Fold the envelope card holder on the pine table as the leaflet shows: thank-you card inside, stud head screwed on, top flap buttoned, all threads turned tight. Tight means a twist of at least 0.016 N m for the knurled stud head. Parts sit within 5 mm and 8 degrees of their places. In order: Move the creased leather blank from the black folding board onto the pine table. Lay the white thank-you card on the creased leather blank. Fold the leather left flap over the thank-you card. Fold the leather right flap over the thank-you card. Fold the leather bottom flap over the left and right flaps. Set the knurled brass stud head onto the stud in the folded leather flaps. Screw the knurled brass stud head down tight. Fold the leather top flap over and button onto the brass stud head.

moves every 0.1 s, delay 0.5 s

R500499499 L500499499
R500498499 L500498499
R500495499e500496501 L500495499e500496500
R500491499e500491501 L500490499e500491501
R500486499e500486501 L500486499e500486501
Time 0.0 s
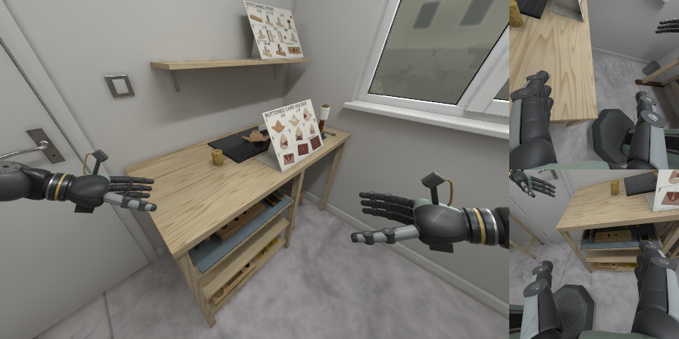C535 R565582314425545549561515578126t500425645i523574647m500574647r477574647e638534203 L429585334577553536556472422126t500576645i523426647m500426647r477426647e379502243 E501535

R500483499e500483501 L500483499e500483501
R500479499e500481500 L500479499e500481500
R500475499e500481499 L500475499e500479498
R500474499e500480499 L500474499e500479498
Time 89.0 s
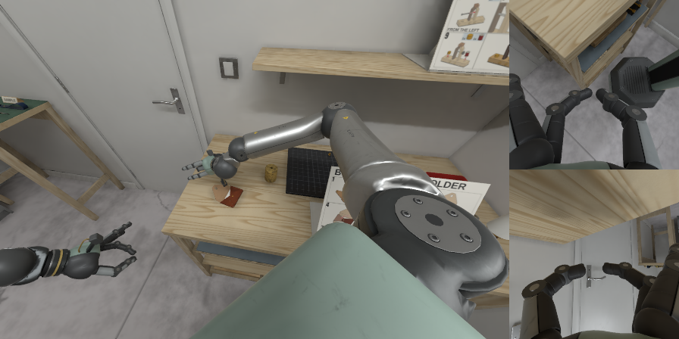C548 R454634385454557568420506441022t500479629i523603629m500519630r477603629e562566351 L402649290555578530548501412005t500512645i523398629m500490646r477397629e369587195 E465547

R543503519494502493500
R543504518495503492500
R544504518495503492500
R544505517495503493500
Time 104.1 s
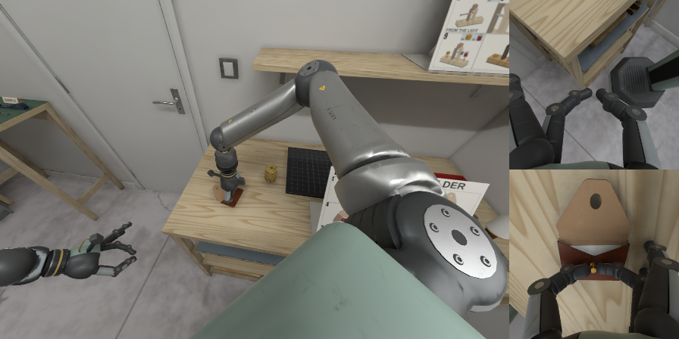C548 R478659355500600502531498595006t500486629i523579644m500510630r477581644e538543351 L402649291555578530548501412005t500512645i523398629m500490646r477397629e369587196 E465547

R502503498499558501500
R502503498499558501500
R501503498499558501500
R501503499500558501500e505513501
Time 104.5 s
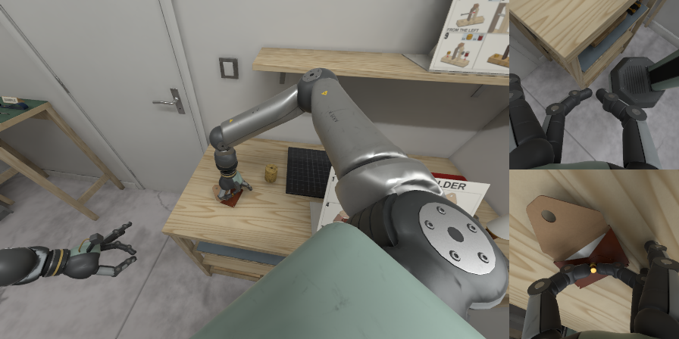C548 R478659355501600502583499555006t500486629i523580644m500510630r477581644e540547352 L402649291555578530548501412005t500512645i523398629m500490646r477397629e369587196 E465547

R501502499501558501500
R501502499501559501500
R501503499501558502500
R501503500501558501500e504511500
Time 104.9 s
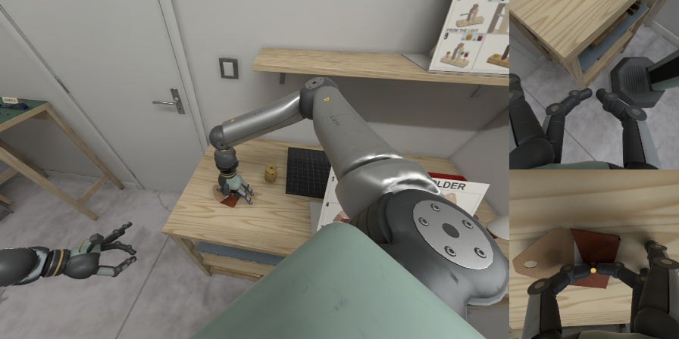C548 R478659355501600500593499462006t500486629i523580644m500510630r477581644e543553352 L402649291555578530548501412005t500512645i523398629m500490646r477397629e369588196 E465547

R501502500501558501500
R500502500502558501500e499504501
R500502500502558500500e498500500
R501502500502556499500
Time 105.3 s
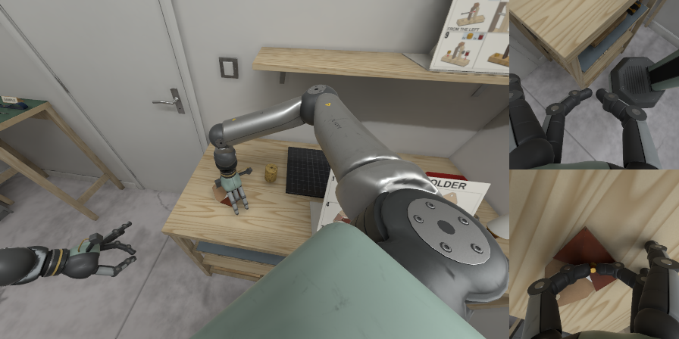C548 R478659355501600499541499409006t500486629i523580644m500510630r477581643e544556352 L402649291555578530548501412005t500512645i523398629m500490646r477397629e369587196 E465547

R501503500502549499500e500506499
R501503500502538499500t500503498i500498501m500495498e495498500
R501502501502522499500t500501499i500499500m500498499r500499501
R502502501501508499500t500499500i500499500m500501500r500499500
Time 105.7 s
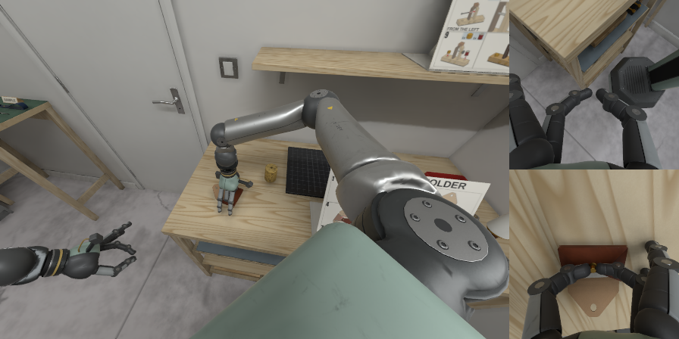C548 R478659355500600499458499409006t500486629i523580644m500510630r477581643e545559352 L402649291555578530548501412005t500512645i523398629m500490646r477397629e368587196 E465547

Rr500499500
Rt500499500i500499501m500501500
Rt500498500m500502500
Rt500496500m500503500r500498501
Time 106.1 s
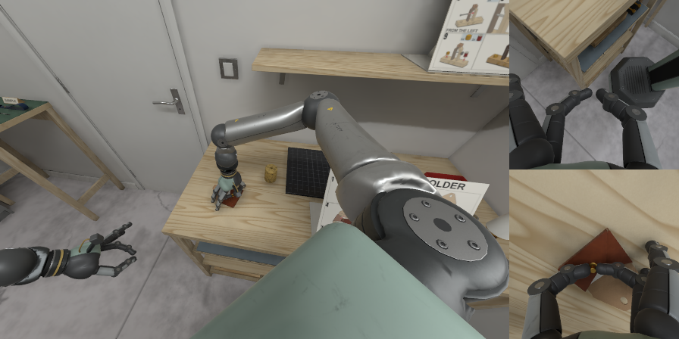C548 R478659355499600499412499452006t500486629i523581644m500510630r477582643e545559353 L402649291555578530548501412005t500512645i523398629m500490646r477397629e368587196 E465547

Rt500492501i500504498m500507500r500505498
Rt500494500i500513492r500508496
Rr500514492
Rt500496501i500517487r500514490
Ri500511491r500511491
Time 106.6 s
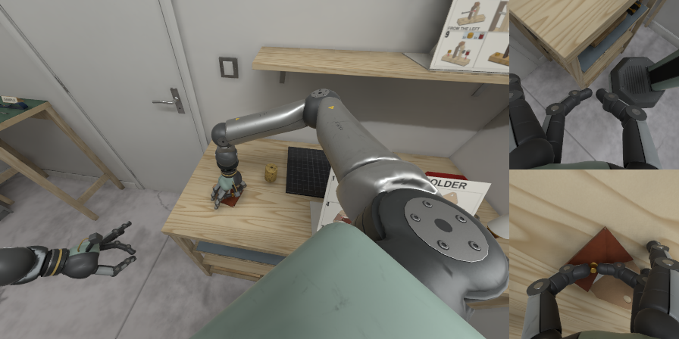C548 R478658355499600499411499455009t500485629i523582643m500512630r477583642e546559352 L402648291555578530548501412005t500512645i523398629m500490646r477397629e368587196 E465547

Ri500507494m500502501
Rt500497502
hold
R501496499t500497502r500507494
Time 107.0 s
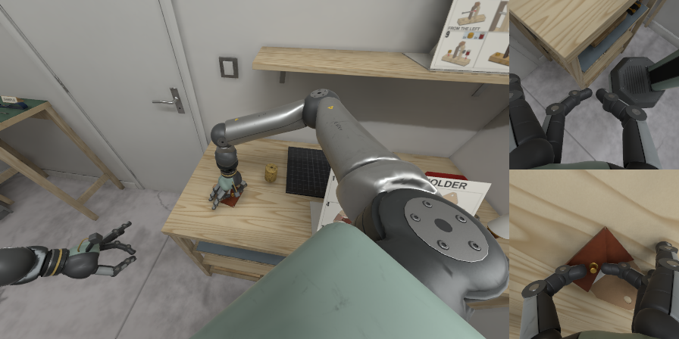C548 R478659355500600499411499455019t500480628i523593637m500517630r477594636e546559352 L402648291555578530548500412005t500512645i523398629m500490646r477397629e369587196 E465547

R502492499
R501493500t500500501r500504496
Rt500502500
Rt500503499
R501499499
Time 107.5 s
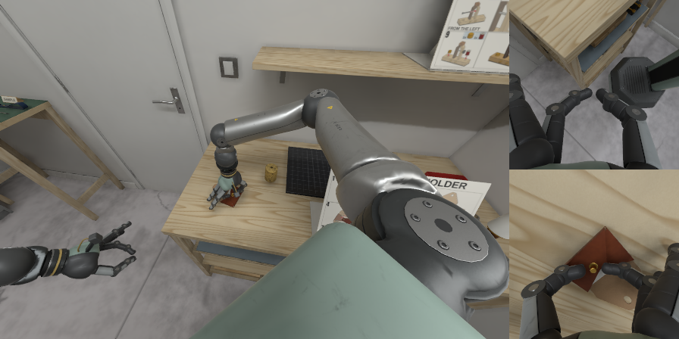C548 R478659355500600500410500455022t500479628i523602629m500518630r477598633e545559352 L402648291555578530548501412005t500512645i523398629m500490646r477397629e369587195 E465547

hold
Rt500501500
R501499500501498500500
R500499499500486500500e495495500
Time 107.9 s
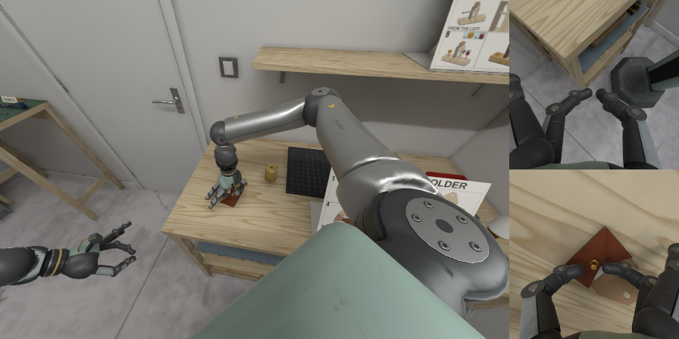C548 R478657355500600500410500455024t500477630i523602629m500519631r477602629e546558352 L402648290555578530548501412005t500512645i523398629m500490646r477397629e369587195 E465547

R500498499500471500500
R500498499500458500500
R501500499500449500500
R501500499500444500500e495489500
R501499499499443500500
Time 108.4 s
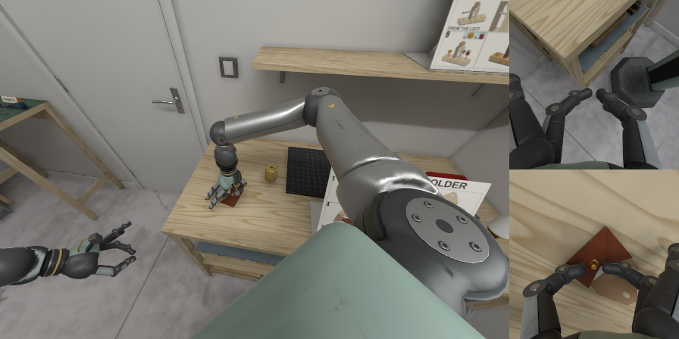C548 R478657355500600500412500452022t500480629i523602629m500519631r477602629e546558352 L402648290555578530548500412005t500512645i523398629m500490646r477397629e369587195 E465547

R502499499499444500500
R502499500500444501500e496490499
R501499500500444501500
R501499500500444500500
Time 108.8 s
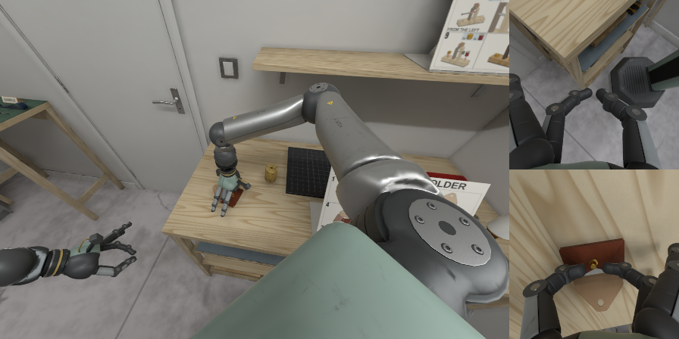C548 R478657354500600500462500408022t500480629i523602629m500519631r477602629e545555352 L402649290555578530548500412005t500512645i523398629m500490646r477397629e369587195 E465547

R501500500500444500500e491490498
R501500500499443500500
R501499500499444500500
R501499500500443500500e496496499
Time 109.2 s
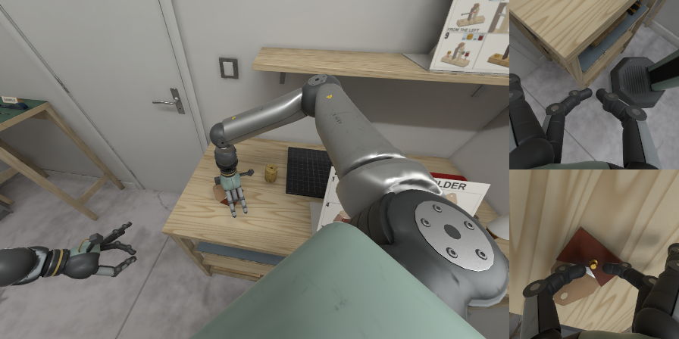C548 R478657354500600500545500411022t500480629i523602629m500519631r477602629e543550352 L402649290555578530548501412005t500512645i523398629m500490646r477397629e369588195 E465547

R501499499500443501500
R501499499499444501500e499503500
R501499500500444500500
R501500500500445500500
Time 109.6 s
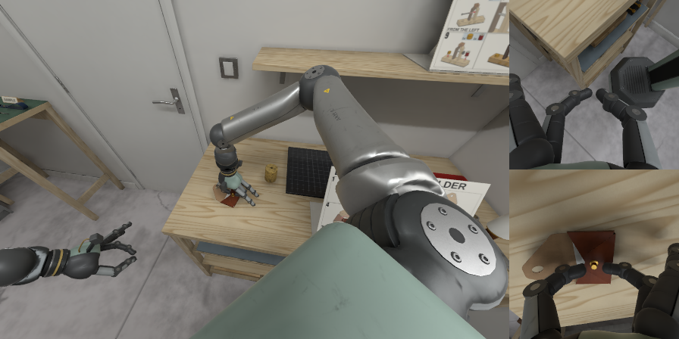C548 R478657355500600500597500475022t500480629i523602629m500519631r477602629e541545351 L402649290555578530548500412005t500512645i523398629m500490646r477397629e369587195 E465547

R500499500500452500500
R501499500500465500500
R501499499499480500500
hold
